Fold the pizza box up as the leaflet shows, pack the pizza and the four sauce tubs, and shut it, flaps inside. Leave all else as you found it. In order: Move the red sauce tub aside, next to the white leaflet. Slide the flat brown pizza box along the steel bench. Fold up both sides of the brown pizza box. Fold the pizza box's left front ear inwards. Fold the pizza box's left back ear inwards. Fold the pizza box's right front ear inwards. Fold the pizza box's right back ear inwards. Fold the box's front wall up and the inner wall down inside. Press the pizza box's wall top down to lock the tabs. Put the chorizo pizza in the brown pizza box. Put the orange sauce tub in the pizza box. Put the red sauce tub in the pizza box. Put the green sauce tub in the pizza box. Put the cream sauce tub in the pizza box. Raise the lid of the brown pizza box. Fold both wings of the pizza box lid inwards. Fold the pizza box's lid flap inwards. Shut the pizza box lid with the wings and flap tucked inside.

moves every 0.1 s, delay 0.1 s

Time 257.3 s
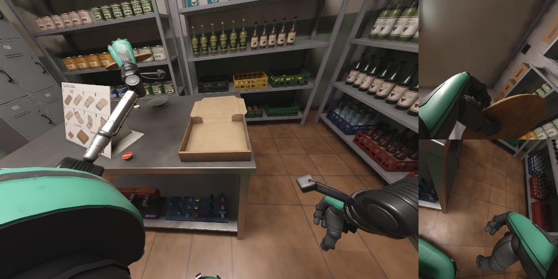C539 R559605281484595473548531582052t515513624i524581626m506581626r490540567l479539559e582596206 L415510422457503590501600497014t512496624i519468598m506467590r490460566l479461560e406567305 E536530

B470471502
L501500501 B479479502
B488489501
hold
hold
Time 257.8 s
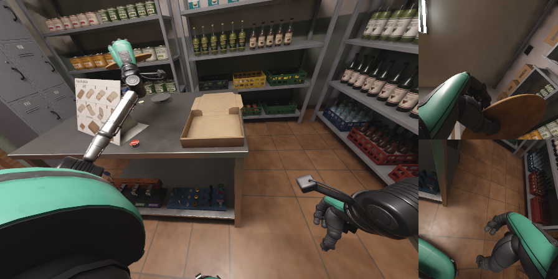C539 R559605282484595474548531582052t515513624i524581626m506581626r490540567l479539559e582596207 L415509422457503590501600497013t512496624i519468598m506467590r490460566l479461560e406567306 E536530

hold
hold
hold
hold
hold
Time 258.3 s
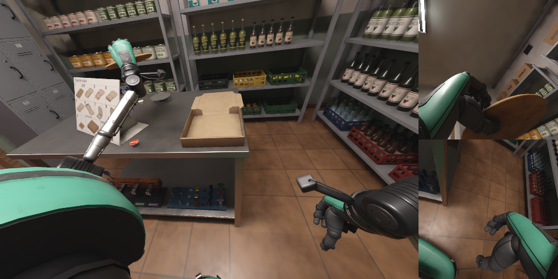C539 R559605281484595473548531582052t515513624i524581626m506581626r490540567l479539559e582596206 L415510422457503590501600497013t512496624i519468598m506467590r490460566l479461560e407567305 E536530

hold
hold
hold
L513507490501508500500
L526515483501515501500
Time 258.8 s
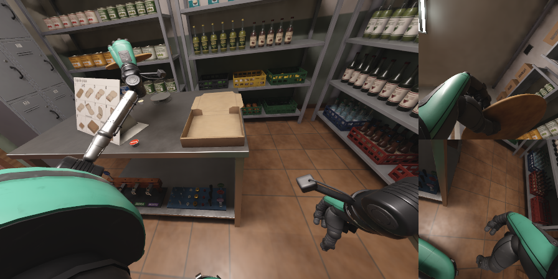C539 R559605281484595473548531582052t515513624i524581626m506581626r490540567l479539559e582596206 L415510422457504590501600497013t512496624i519468598m506467590r490460566l479461560e407567305 E536530

L535519478501520501500
L536515477501521501500m499499499
L537512476501522500500m499498499
L538511477501522501500
L538510477501522501500m499500497e501516483
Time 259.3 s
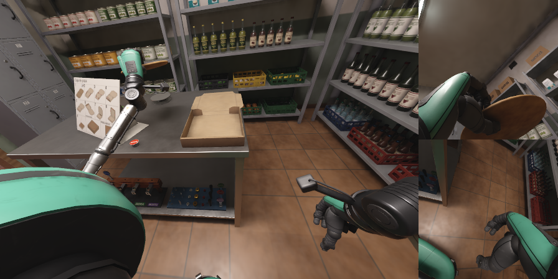C539 R559605281484595473548531582052t515513624i524581626m506581626r490540567l479539559e582596206 L432518413487503599499600497014t511496624i519468598m506465590r490460566l479461560e404577294 E536530

L538510478501522501500m499503496e505518485
L538510478501522500500e514523487
L538510478501522500500e529533490
L539510478501523500500e551543494
L540510479501523500500e564543498
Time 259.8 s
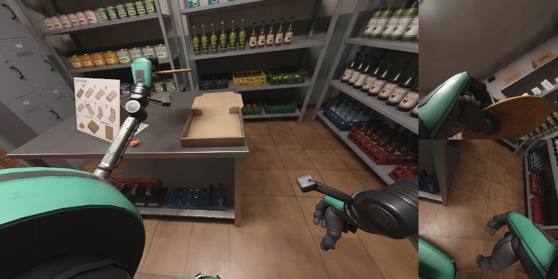C539 R559605281484595473548531582052t515513624i524581626m506581626r490540567l479539559e582596206 L452524401524503597498600497014t512495624i519468598m505465590r490460566l479461560e408587287 E536530

L540510479501523500500e561534499
L539512479502522500500e547522498
L536518480502521500500e536516495
L533524483501519500500e530512493
L529531486501517500500
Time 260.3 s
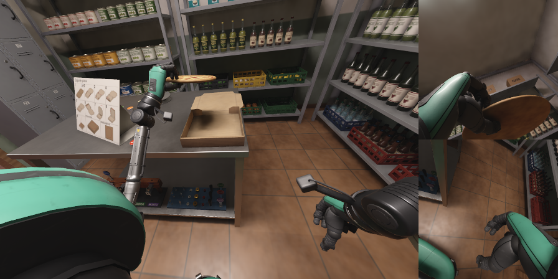C539 R559605281484595473548531582052t515513624i524581626m506581626r490540567l479539559e582596206 L471531390558503582496600499013t512495625i519468598m505465589r490460566l479461560e431601284 E536530

L525536488501514500500m501502499
L520541490500511500500m501503499
L516542492499509501500
L513543495497507504500m501504499
L511542498495505506500m502503499e498503491
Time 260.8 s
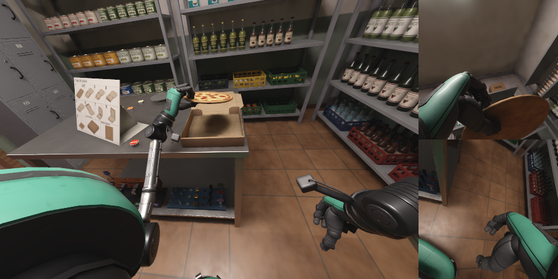C539 R559605281484595473548531582052t515513624i524581626m506581626r490540567l479539559e582596206 L483550384574504567495600499014t512496624i519468598m505466590r490460566l479461560e442606278 E536530

L508537500493503509500t499486500e490501493
L505529502492501510500
L502515501494500507500
hold
hold
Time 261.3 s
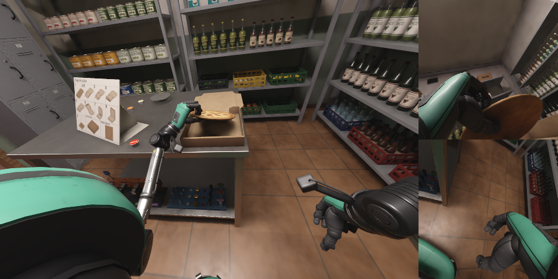C539 R559605281484595473548531582052t515513624i524581626m506581626r490540567l479539559e582596206 L487567384575521562482598489014t512497624i519468598m507467590r490460566l479461560e437606275 E536530

hold
L500499500
L501502499502501501500
L503508496503502504500
L504513494505502506500
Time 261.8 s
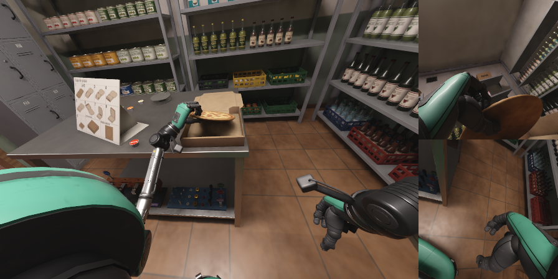C539 R559605281484595473548531582052t515513624i524581626m506581626r490540567l479539559e582596206 L487568384575522562481598489013t512496624i519468598m507467590r490460566l479461560e436606275 E536530

L504515493505502507500
L503512495504502506500
hold
L500500499
L500498499501500500500
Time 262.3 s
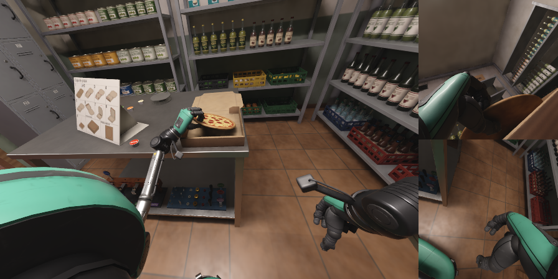C539 R559605281484595473548531582052t515513624i524581626m506581626r490540567l479539559e582596206 L488574382575526561471596495013t512496625i519468598m507467590r490460566l479461560e435606274 E536530

hold
hold
L500500502498499500500t499490500m499499499
L499502505496499500500t500496500m499500500
L499502506495499500500t500501500i500499500m500500501
L499502507495499500500t500502500i500499501m501500501
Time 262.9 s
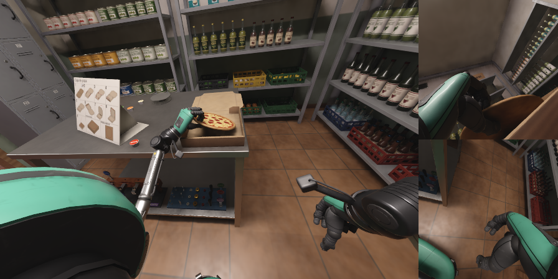C539 R559605281484595473548531582052t515513624i524581626m506581626r490540567l479539559e582596206 L488574383574528561471595493013t512495624i519468598m506467589r490460566l479461560e434606275 E536530

L500502507495498500500t500503500i501498501m501498501
L500503507494498500500
L499502506494498500500t501501500i502488512m498490514
L499502506495499500500t502502500i502478519m497480522
L499502506495499500500t502502501i502478516
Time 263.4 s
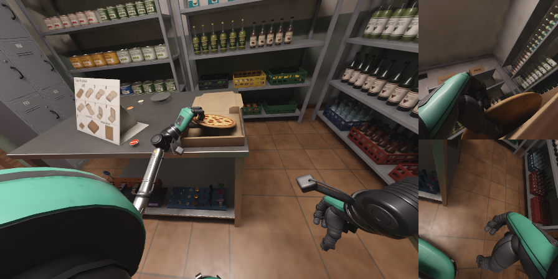C539 R559605281484595473548531582052t515513624i524581626m506581626r490540567l479539559e582596206 L488576386573533560471594483021t513500624i520464602m507464594r490460566l479461560e431604276 E536530

L500503507495499501500i502484509m499486510
L499507504493499504500i501492504m500493505e488495503
L499512501492499508500
L499514499492500510500t500498500
L499514499492500511500
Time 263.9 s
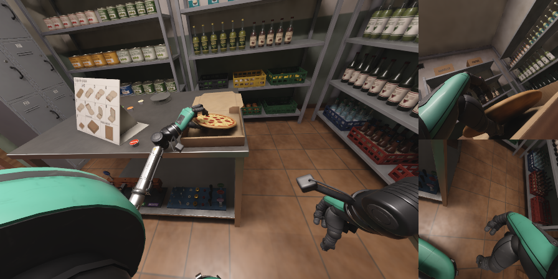C539 R559605281484595473548531582052t515513624i524581626m506581626r490540567l479539559e582596206 L488580388570543557467590472047t515503625i522439620m504442615r490460566l479461560e426602278 E536530

L498514499491500512500
L497514498490500513500
L494510495489500513500t500499499
L491506493489500513500t499498499
L490504492488500514500
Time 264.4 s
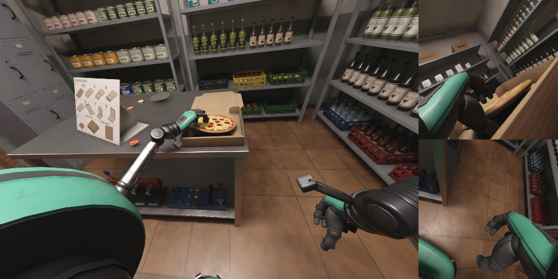C539 R559605281484595473548531582052t515513624i524581626m506581626r490540567l479539559e582596206 L486587387559565548450576459044t515500625i522439620m505442616r490460566l479461560e411592281 E536530

L490503492487500515500t499502500e475468511
L491504493487500515500e481470513
L493502494487500515500t500503500e486472515
L496493497489500513500t500504500e490472518
L499481499492500510500e494473519
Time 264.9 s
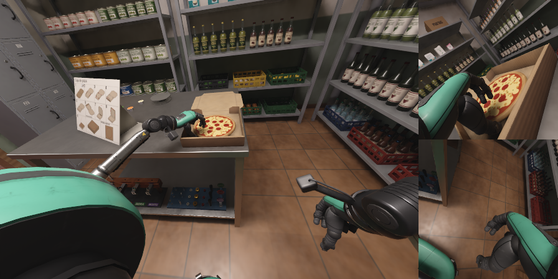C539 R559605281484595473548531582052t515513624i524581626m506581626r490540567l479539559e582596206 L481590383539586532433551446043t514499625i522439620m505442616r490460566l479461560e399576287 E536530

L500473500494500507500t501500500i501489503m500488505e496474517
L500472500495500505500t501498500i501484505m501481508
L500468500495500505500t501496500i501484504m501481507
L500467500495500505500t500496500i500489502m501488504e501477517
L501476500497500504500t500496500m501493502e502486512
